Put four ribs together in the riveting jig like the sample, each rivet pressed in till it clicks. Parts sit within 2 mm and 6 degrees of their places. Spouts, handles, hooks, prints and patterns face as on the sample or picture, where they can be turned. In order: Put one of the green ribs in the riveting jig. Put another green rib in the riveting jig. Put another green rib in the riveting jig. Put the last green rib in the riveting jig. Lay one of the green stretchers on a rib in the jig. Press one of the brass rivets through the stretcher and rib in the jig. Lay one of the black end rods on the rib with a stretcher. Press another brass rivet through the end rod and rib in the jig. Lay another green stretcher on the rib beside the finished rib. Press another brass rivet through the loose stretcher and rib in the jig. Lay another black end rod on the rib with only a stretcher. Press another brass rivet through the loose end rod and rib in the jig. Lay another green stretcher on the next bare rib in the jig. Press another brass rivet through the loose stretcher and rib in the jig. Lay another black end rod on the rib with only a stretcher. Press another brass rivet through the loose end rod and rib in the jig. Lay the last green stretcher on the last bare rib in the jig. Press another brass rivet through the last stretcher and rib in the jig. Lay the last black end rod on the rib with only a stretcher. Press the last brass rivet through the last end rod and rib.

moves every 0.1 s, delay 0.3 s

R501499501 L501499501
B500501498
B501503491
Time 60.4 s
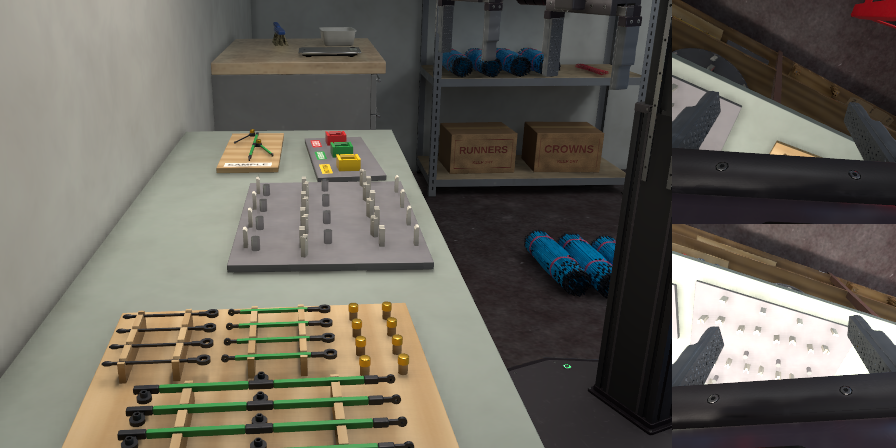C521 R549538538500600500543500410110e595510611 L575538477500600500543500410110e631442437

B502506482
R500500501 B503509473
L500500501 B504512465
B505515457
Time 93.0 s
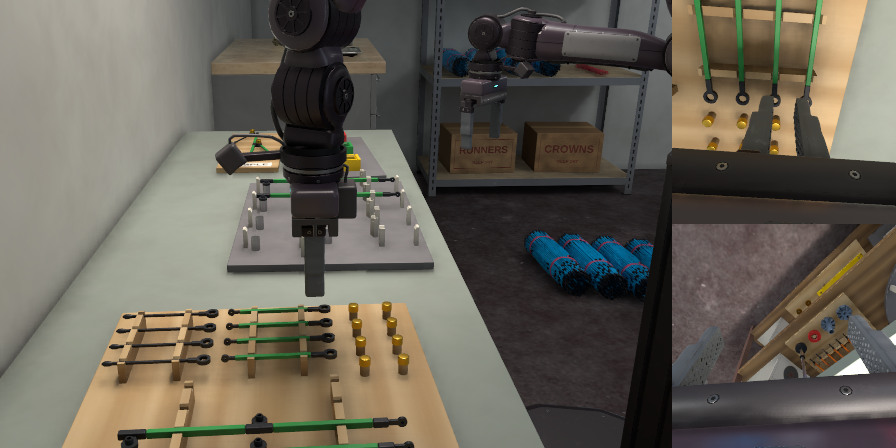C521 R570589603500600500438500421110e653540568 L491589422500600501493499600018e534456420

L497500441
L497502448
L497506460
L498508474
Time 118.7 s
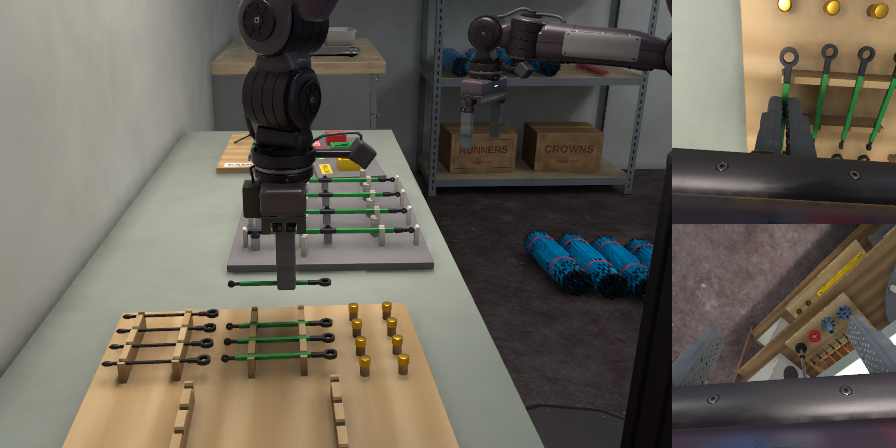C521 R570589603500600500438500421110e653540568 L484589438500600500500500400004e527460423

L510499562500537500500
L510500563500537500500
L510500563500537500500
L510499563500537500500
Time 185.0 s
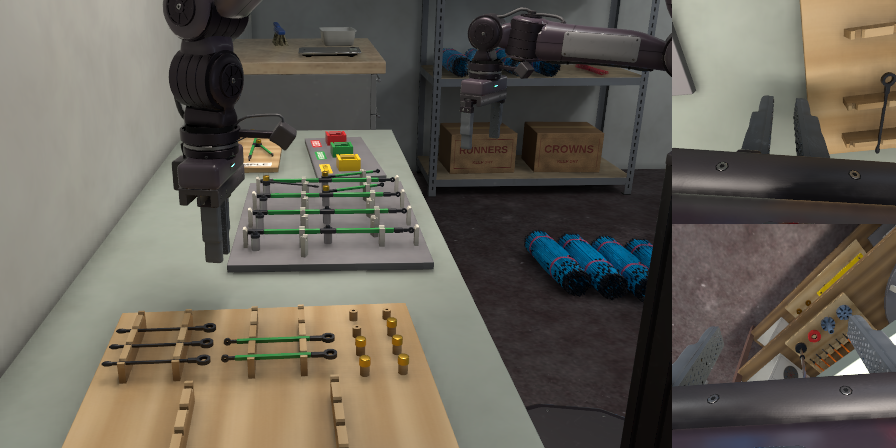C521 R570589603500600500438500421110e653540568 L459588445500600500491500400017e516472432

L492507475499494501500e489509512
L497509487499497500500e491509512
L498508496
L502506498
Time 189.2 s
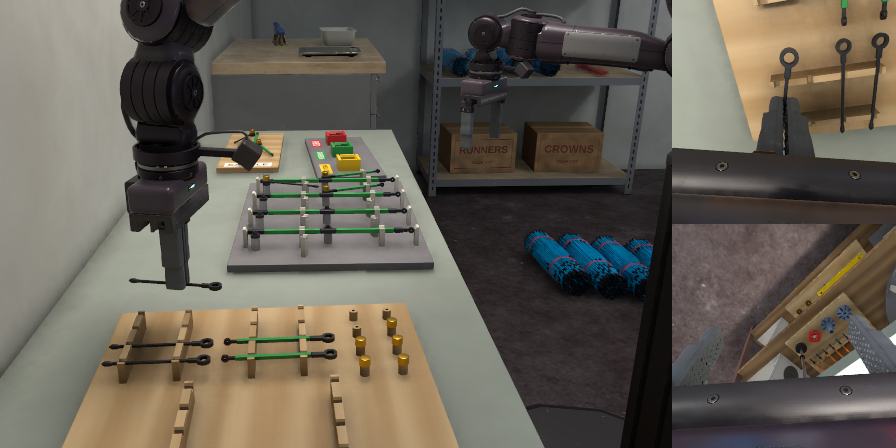C521 R570589603500600500438500421110e653540568 L454588435499600500472500404002e515473433

L510499542500539500500
L510499542500539500500
L511499542500539500500
L511500542500539500500
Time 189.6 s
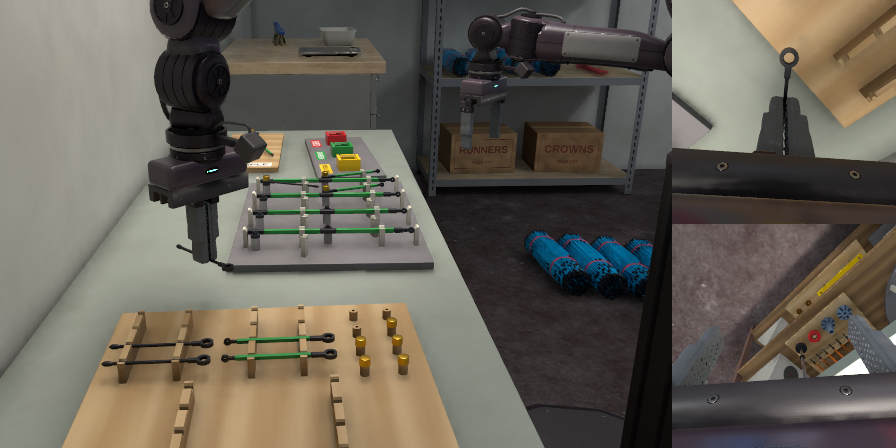C521 R570589603500600500438500422110e653540568 L458588454500600500423500437002e514473433

L511500542500538500500e488502513
L511499542500538500500e489502514
L510498543500539500500e488505516
L512500542499539500500e487505518
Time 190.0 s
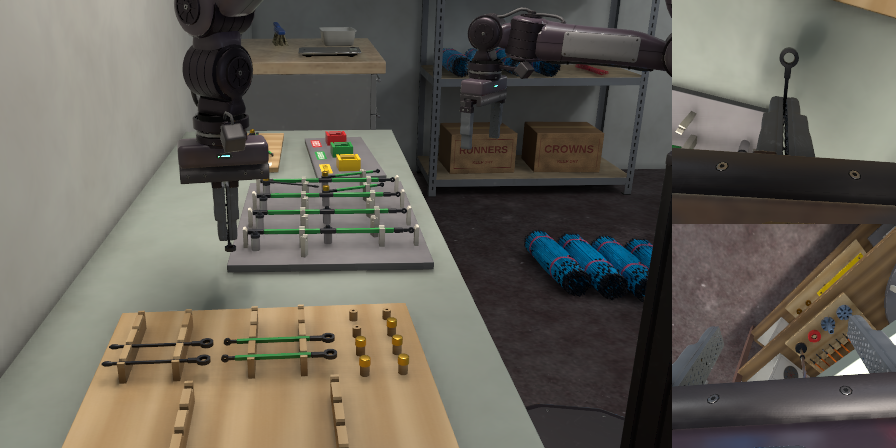C521 R570589603500600500438500421110e653540568 L463589472500600500400500491002e511474437

L511499542500539500500
L510498542500539500500
L510499542500538500500
L511499542500539500500
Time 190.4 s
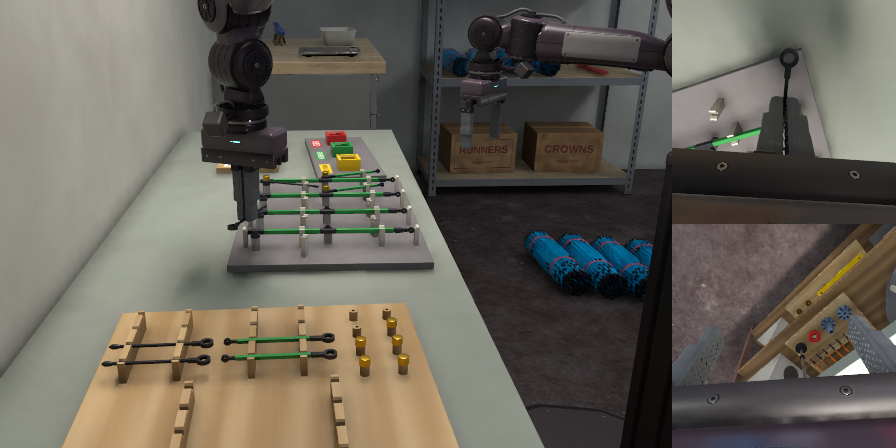C521 R570589603500600500438500421110e653540568 L467588491500600500413500550002e505476445

L511499542500539500500
L511499542500538500500
L511499542500538500500
L510500541501538501500
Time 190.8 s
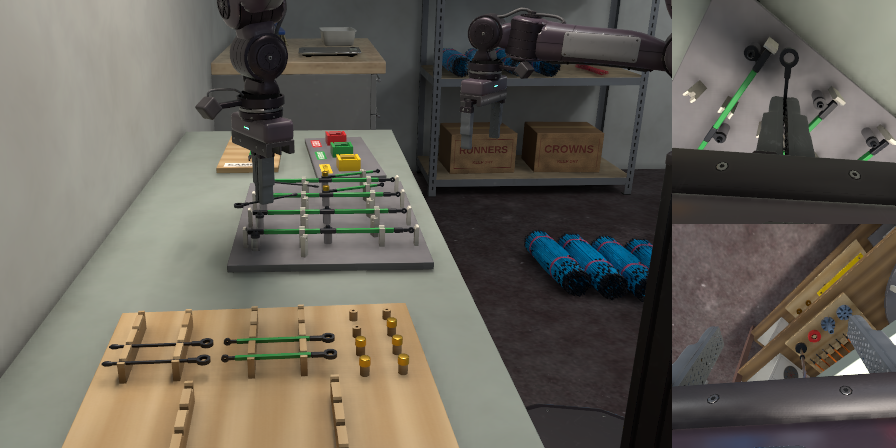C521 R570589603500600500438500421110e653540568 L471588510500600500456500590002e500478455

L509502538500536500500e491500534
L508505530500528500500
L506508521500519500500
L504510510500510500500
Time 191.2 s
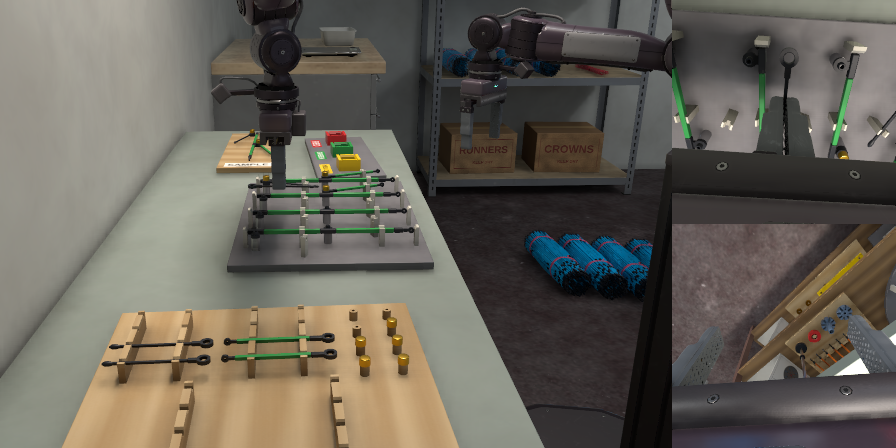C521 R570589603500600500438500421110e653540568 L475589528500600500512500599002e495479469

L502509503
L501506500
L502503500
hold
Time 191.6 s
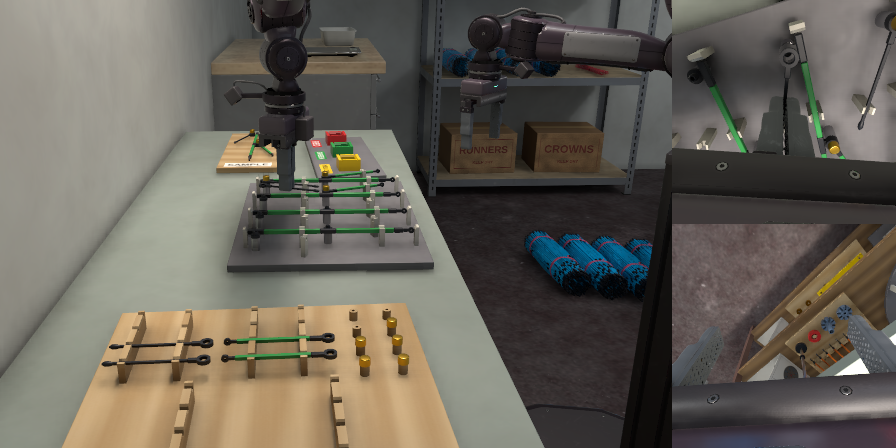C521 R570589603500600500438500421110e654540568 L476593534500600500530500595002e494481476

L501499500
hold
hold
hold
L501501500
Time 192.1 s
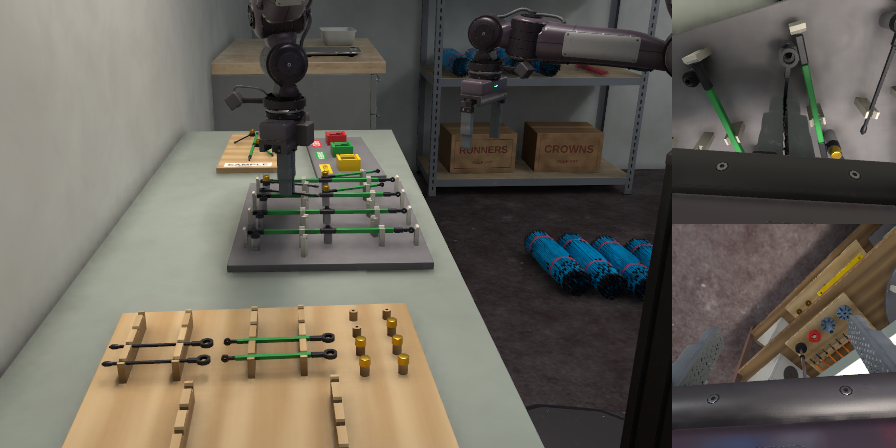C521 R570589603500600500438500421110e654540568 L476594534500600500530500595002e494482476

L501503500
L501504500
L501505499
L501504499
L501502500
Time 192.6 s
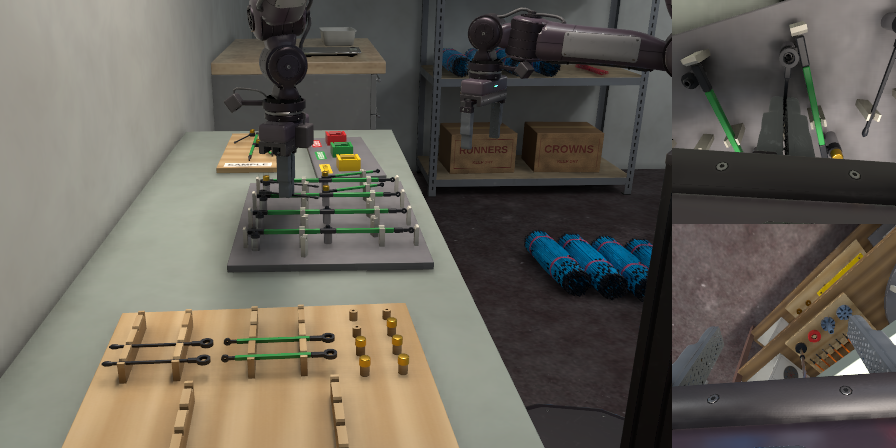C521 R570589603500600500438500421110e653540568 L476596534500600500530500595002e494482477

hold
hold
L502500500500500501512
hold
hold
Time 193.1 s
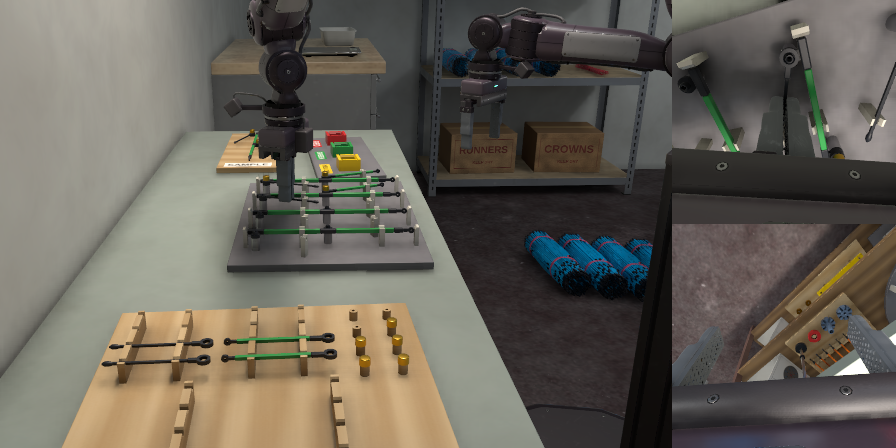C521 R570589603500600500438500421110e653540568 L476597534500600500530500595002e495483477

L501500500500500500500
hold
hold
L501496500
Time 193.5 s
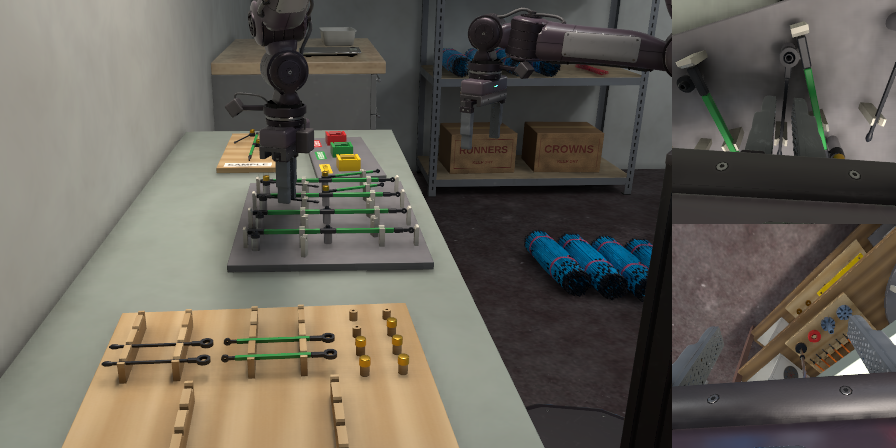C521 R570589603500600500438500421110e653540568 L476597534500600500530500595014e495483477

L501492500
L501487499
L502482499
L504482494500497500510
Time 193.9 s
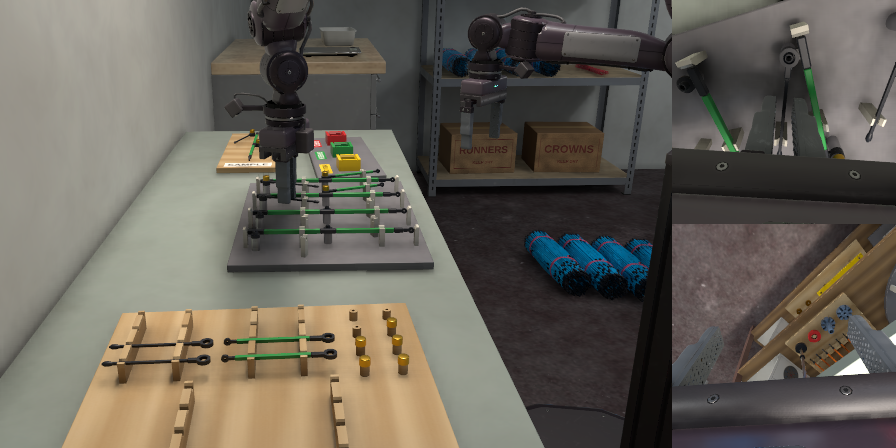C521 R570589603500600500438500421110e653540568 L476596534500600500530500595014e494483477

L507486483500492500500
L512491469500485500500
L517496454500478500500
L521499444500474500500
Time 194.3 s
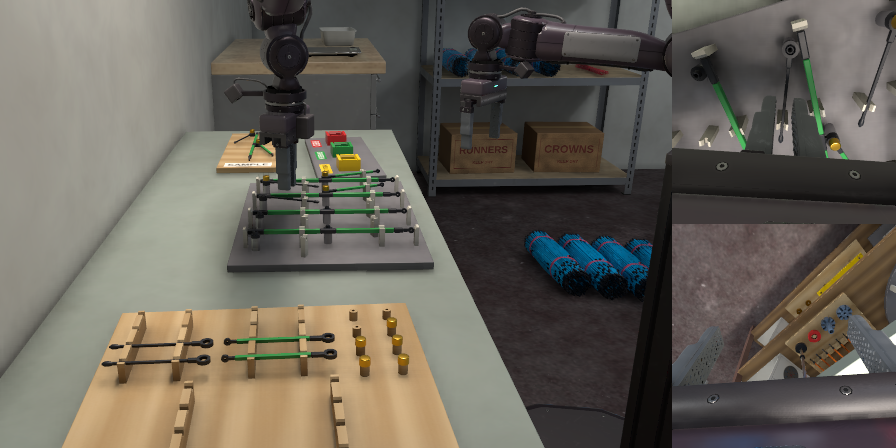C521 R570589603500600500438500421110e654540568 L477590531500600500527500596014e495479470

L523499440500472500500
L523499440500471500500
L523500440500471500500
L522500440500471500500
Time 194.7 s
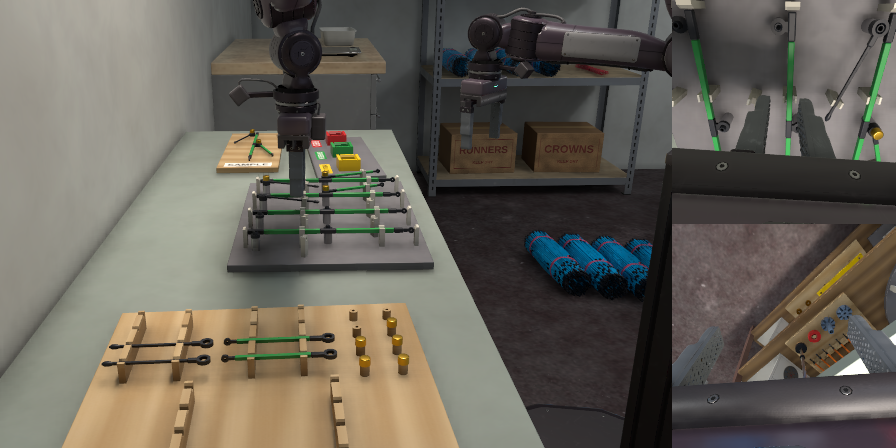C521 R570589603500600500438500421110e653540568 L484588510500600500492500600024e503477448

L522499440500471500500
L523499440500471500500
L523500440500471500500e541481470
L522499440500472500500e543483474
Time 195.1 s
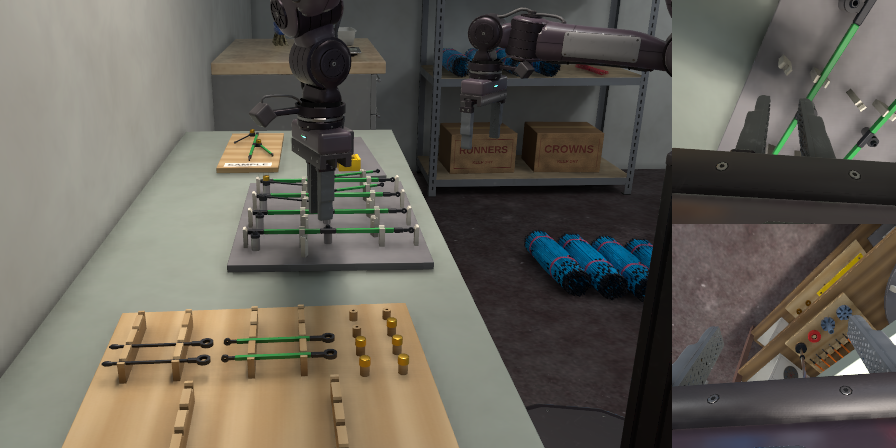C521 R570589603500600500438500421110e653540568 L494588483499600500449500586024e519470429

L522499440500472500500
L522500441500472500500
L522501442500472500500
L519504451500476500500e525492493
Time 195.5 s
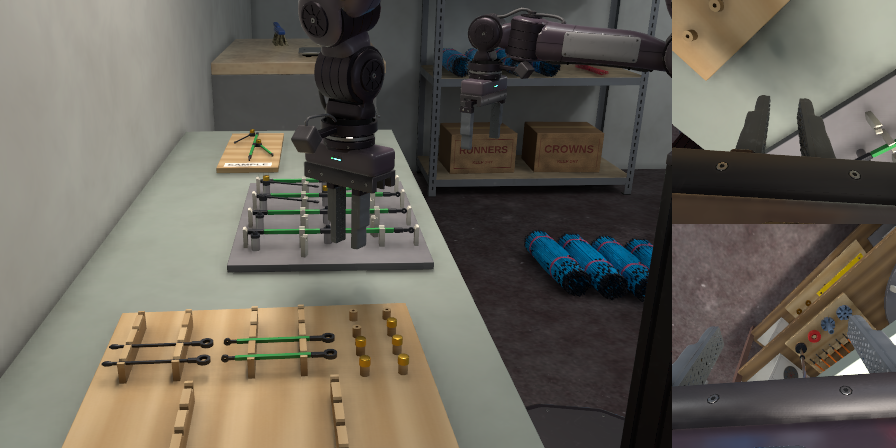C521 R570589603500600500438500421110e653540568 L504588457500600500417500556024e538461417

L514508464500483500500e515499496
L508510479500490500500
L504510490500495500500
L502508498
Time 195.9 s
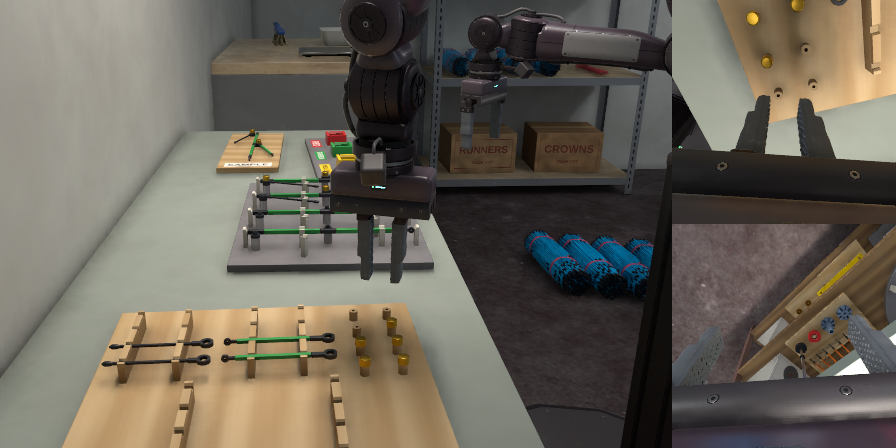C521 R570589603500600500438500421110e653540568 L512590433500600500402500520024e549457414

L501505500
hold
hold
hold
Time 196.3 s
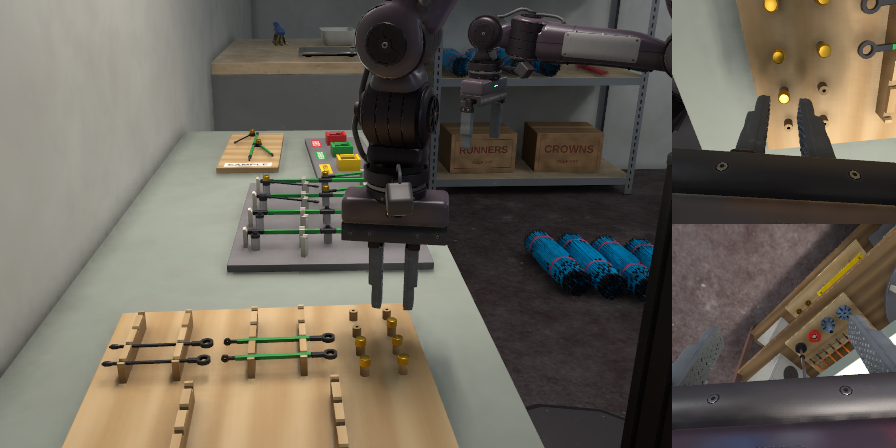C521 R570589603500600500438500421110e653540568 L514594429500600500401500513024e547459414

L501502500
L501505500
L500508501
L501510500e486504504
L501508500e485502505
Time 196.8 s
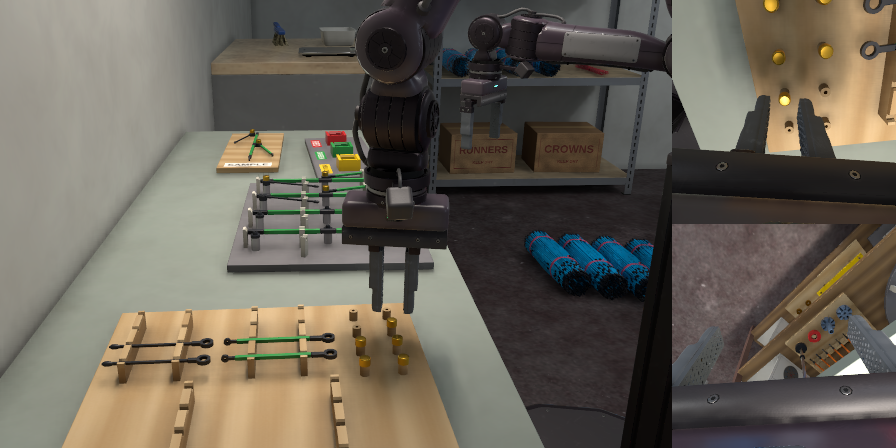C521 R570589603500600500438500421110e653540568 L514595429500600500401500513024e546460415

L501504500e489500504
L501501501
hold
L502499500
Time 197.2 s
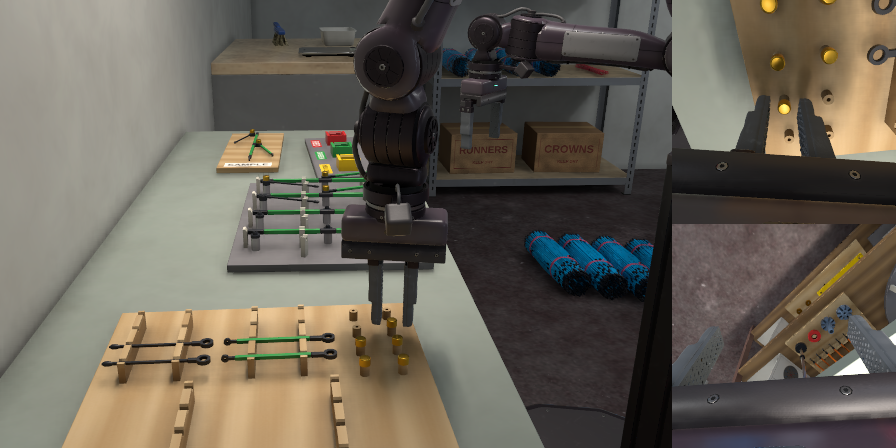C521 R570589603500600500438500421110e653540568 L513599429500600500401500513024e541461416

L502499500500500500476
hold
hold
hold
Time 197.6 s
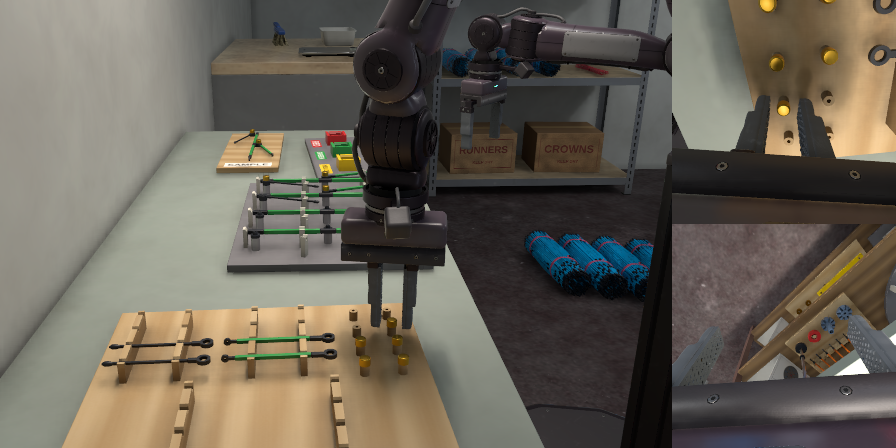C521 R570589603500600500438500421110e653540568 L513599429500600500401500513024e541460416

hold
hold
hold
hold
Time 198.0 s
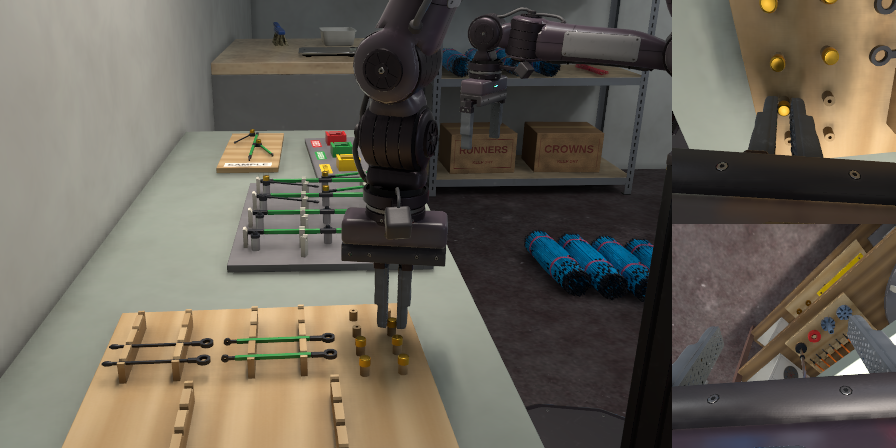C521 R570589603500600500438500421110e653540568 L514600429500600500401500513010e541460416

L501494500
L501488500
L501481500
L500476503500499500500
L497479511500495500500
L492486521500490500500
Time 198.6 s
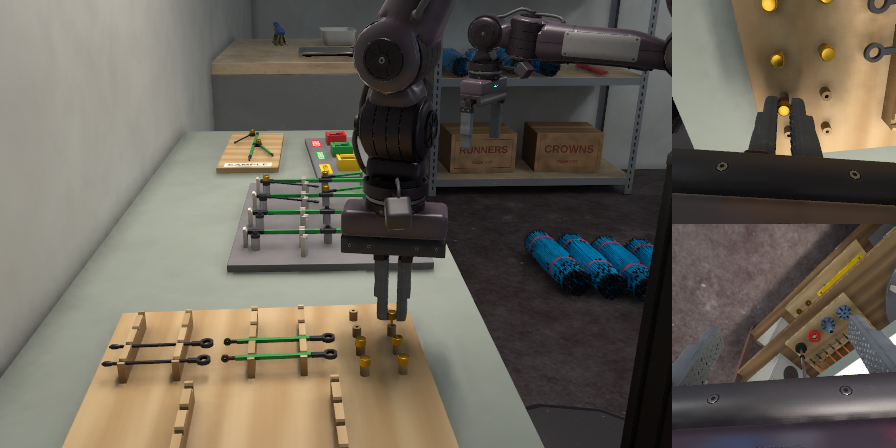C521 R570589603500600500438500421110e653540568 L513595429500600500401500513010e545458415

L485493536500484500500e492512501
L480498548500478500500
L477499553500475500500
L477499556500475500500
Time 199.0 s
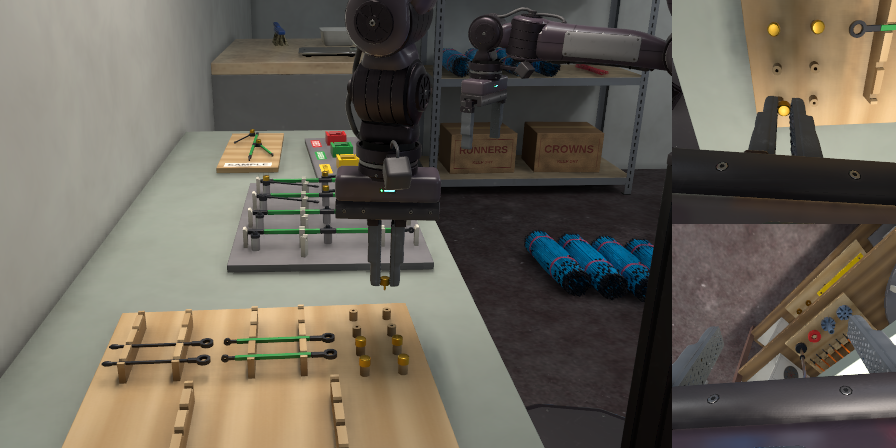C521 R570589603500600500438500421110e653540568 L510588439500600500400500498010e546458415

L477499556500475500500
L477499555500474500500
L477499555500474500500
L477499556500474500500
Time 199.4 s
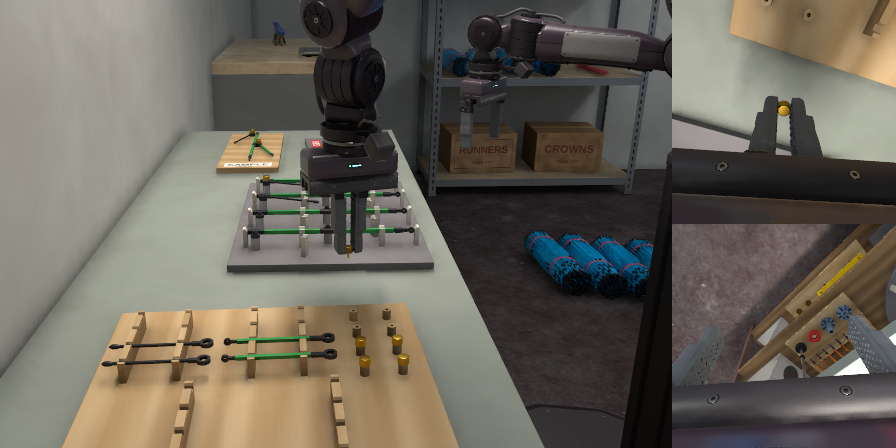C521 R570589603500600500438500421110e653540568 L499588463500600500408500461010e531466421

L477499555500473500500
L477499555500473500500e463509542
L477499555500474501500e466508546
L477499555500474501500e471508547
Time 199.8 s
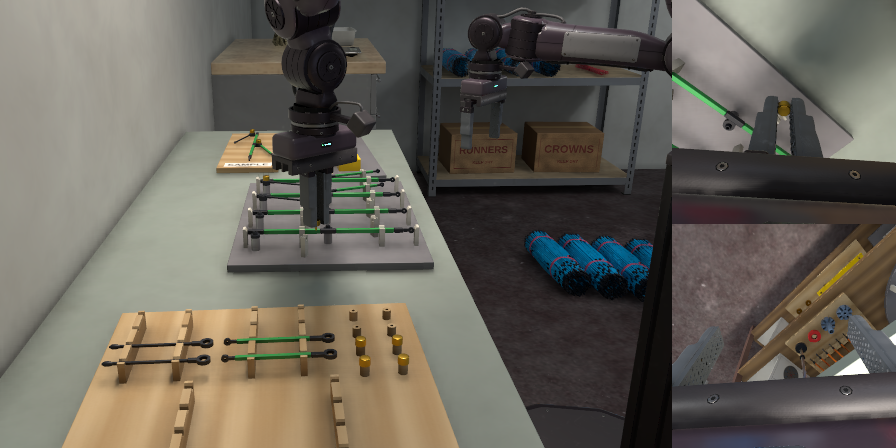C521 R570589603500600500438500421110e653540568 L487588487500600500430500428010e513472435

L478499555500474500500e476510548
L478499555500474500500e480511551
L478499554500474501500e485510550
L479499550501476501500
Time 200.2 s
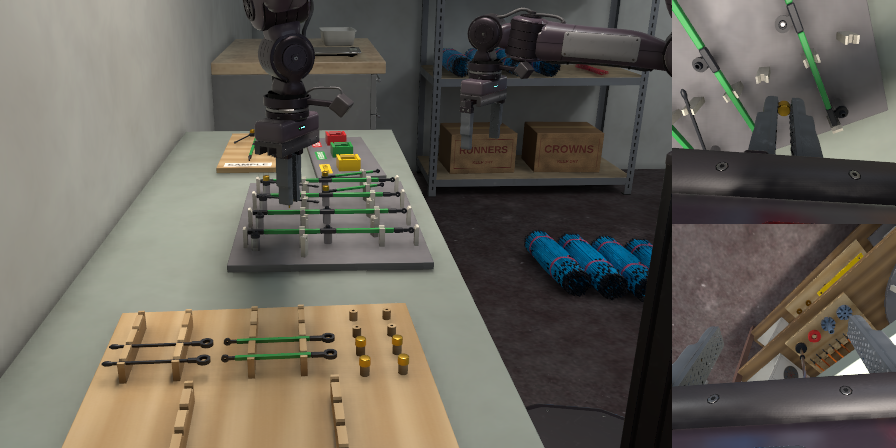C521 R570589603500600500438500421110e653540568 L477588512500600499464500407010e499476456

L485500539501482500500
L490500527500488500500
L495500514500493501500
hold
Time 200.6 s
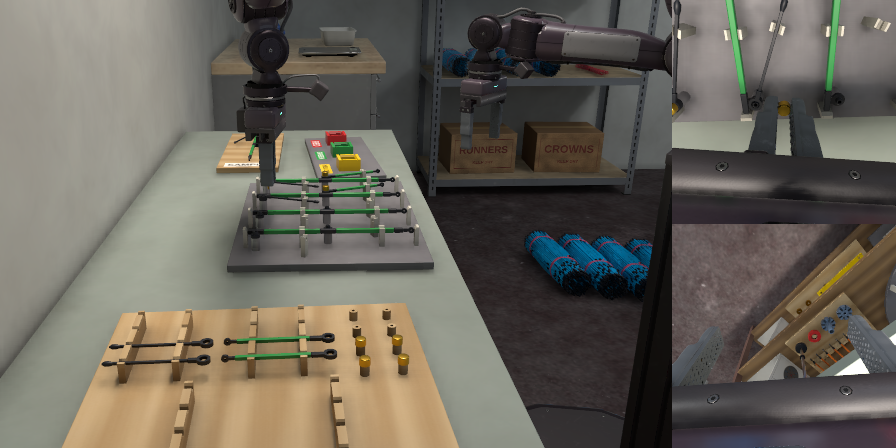C521 R570589603500600500438500421110e654540568 L467589533500600500498500400010e494481476

L501500499
hold
hold
hold
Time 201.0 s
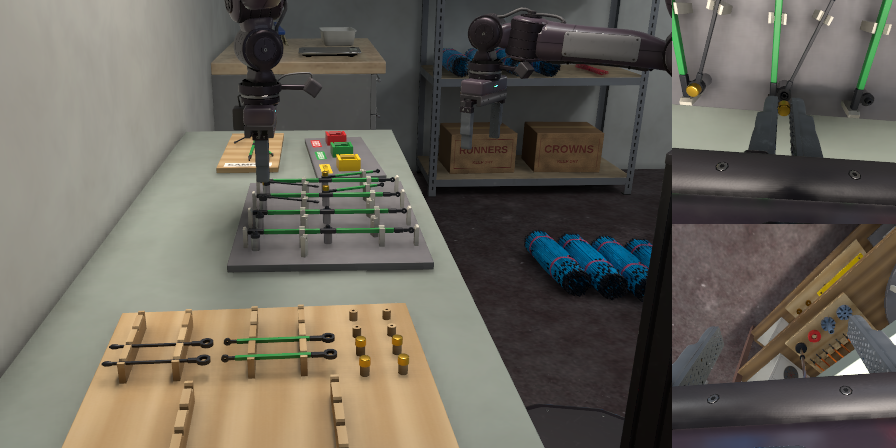C521 R570589603500600500438500421110e654540568 L466589537500600500504500400010e494482480

L501501501
L501503500
L501506500
L501508500
L501508500
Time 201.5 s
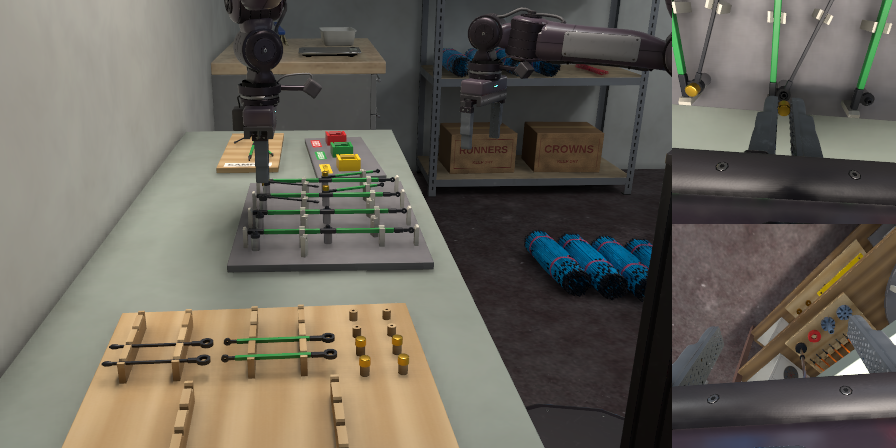C521 R570589603500600500438500421110e654540568 L465590537500600500504500400010e494482480

L501507500
L501505500
L502502500
L501500500
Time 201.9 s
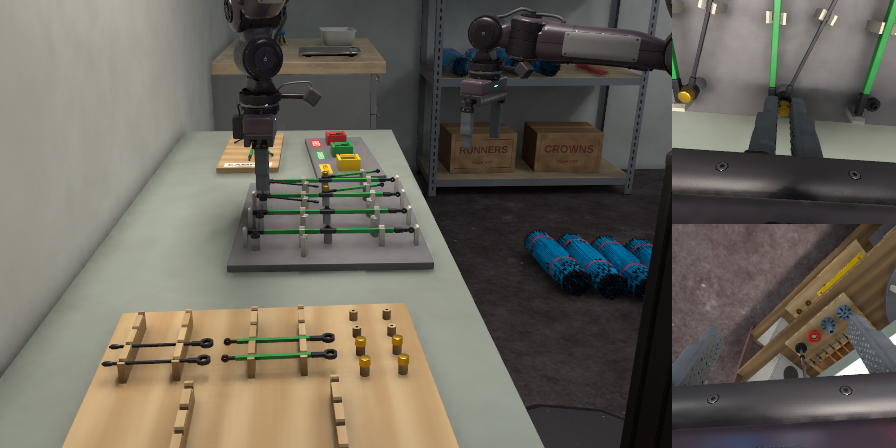C521 R570589603500600500438500421110e654540568 L465594537500600500504500400010e494484482

L501499500
hold
hold
L501501500
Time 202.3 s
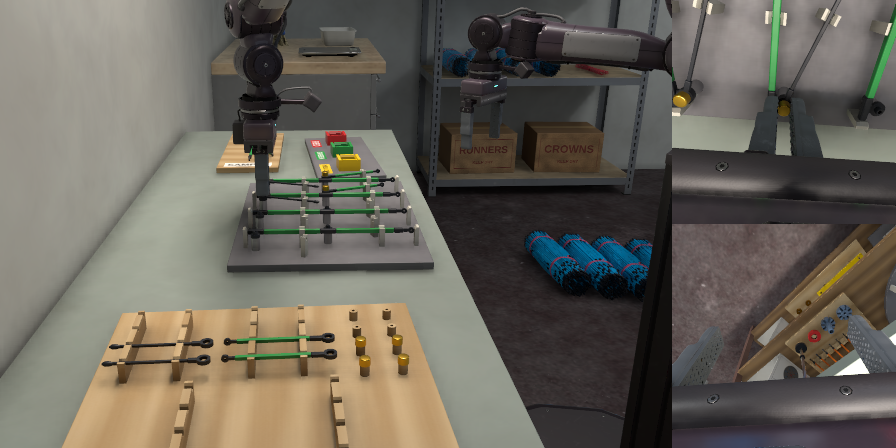C521 R570589603500600500438500421110e654540568 L465595537500600500504500400010e495485482

L501503500
L501505500
L501507500
L502509500
L502510500
hold
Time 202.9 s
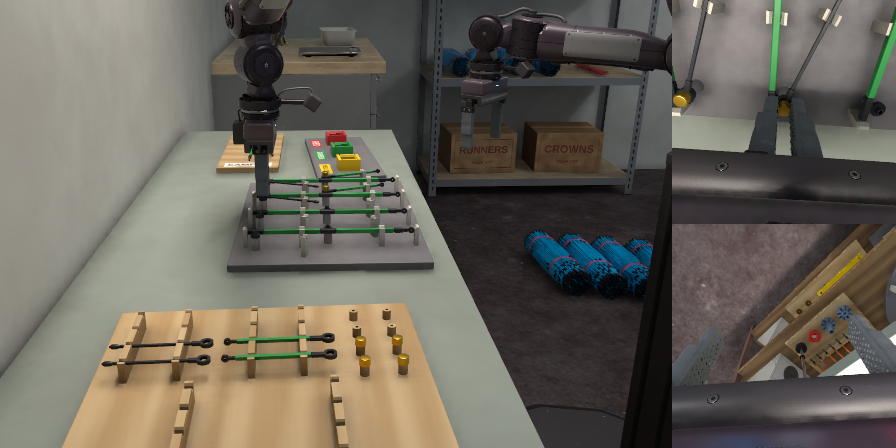C521 R570589603500600500438500421110e653540568 L465595537499600500504500400010e495485482

hold
L502507499
L502504499
L502502499
L502501500
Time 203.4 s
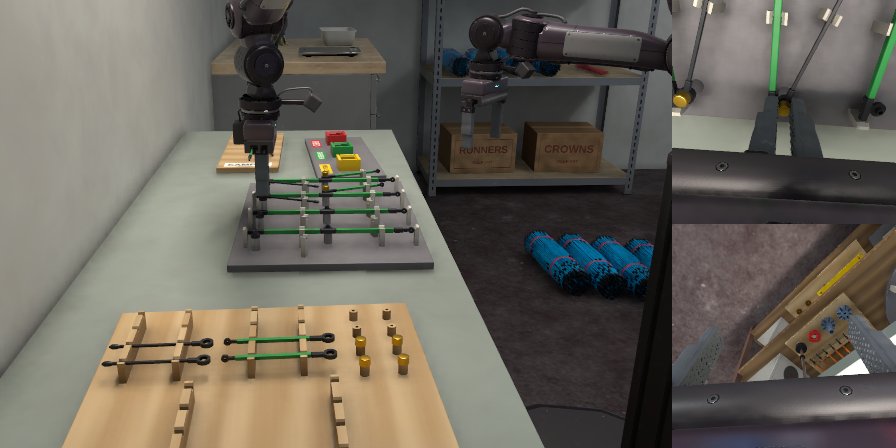C521 R570589603500600500438500421110e653540568 L465595537499600500504500400010e495485483

hold
hold
hold
L501499500
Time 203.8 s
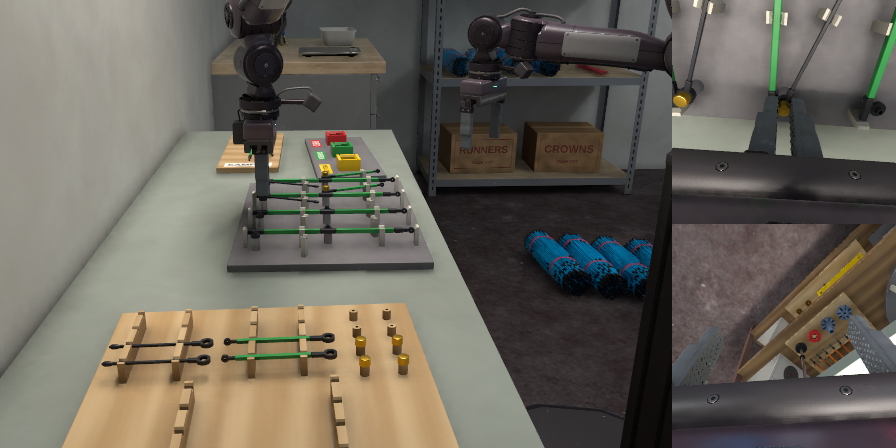C521 R570589603500600500438500422110e653540568 L465595537500600500504500400010e495485482

hold
hold
hold
L502499500500500500510
L502499500500500500507
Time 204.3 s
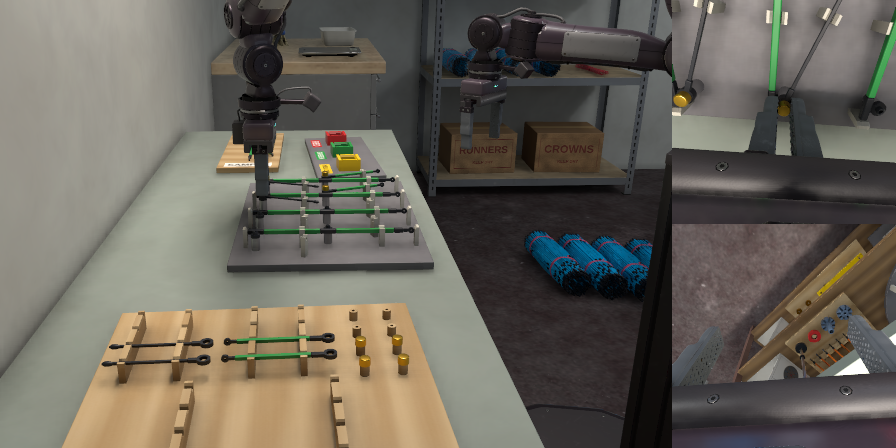C521 R570589603500600500438500421110e653540568 L465595537500600500504500400010e495485482

hold
hold
hold
L501497499
L501495499
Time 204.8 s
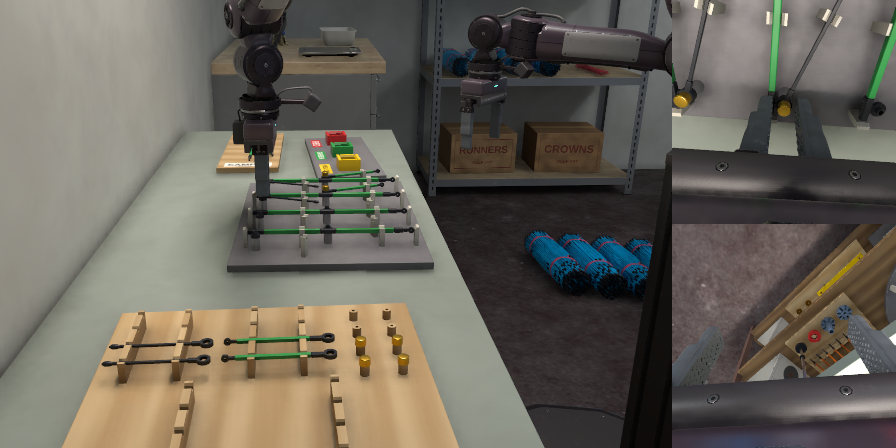C521 R570589603500600500438500421110e654540568 L465595537500600500504500400017e495485482

L501493500
L502493500
hold
L501498501
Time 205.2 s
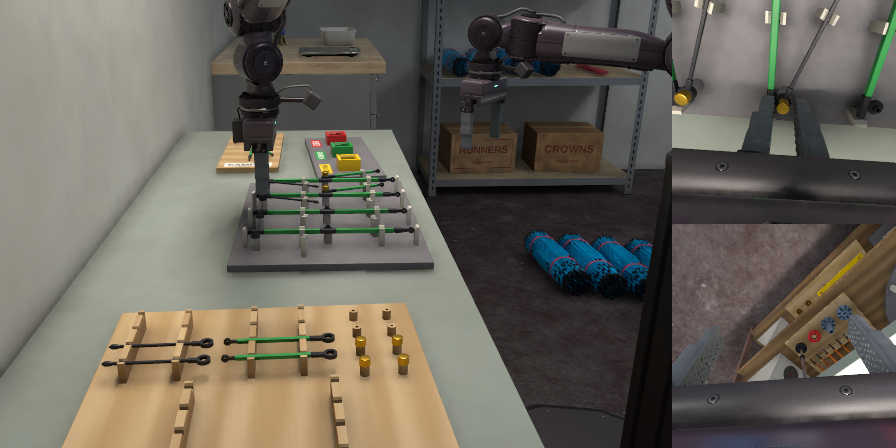C521 R570589603500600500438500421110e654540568 L465593537500600500504500400017e494484481

L501499501500500500483
L501499500
hold
hold
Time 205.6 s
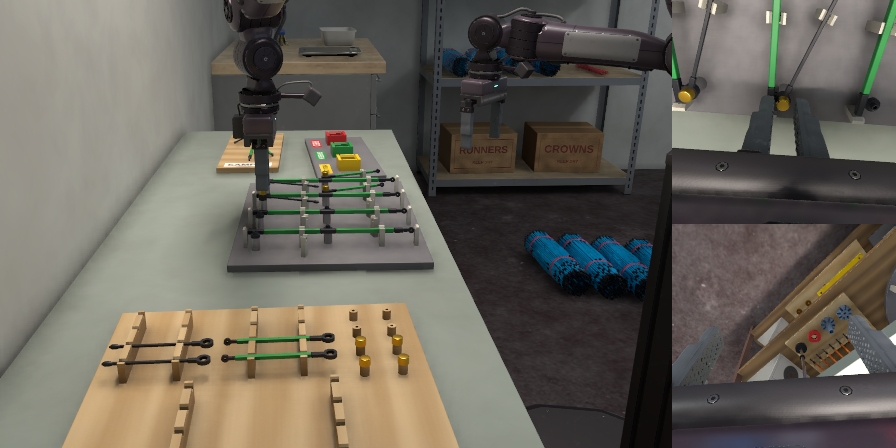C521 R570589603500600500438500421110e654540568 L465593537500600500504500400017e494484481

hold
L502500500
L501502500
L501504500
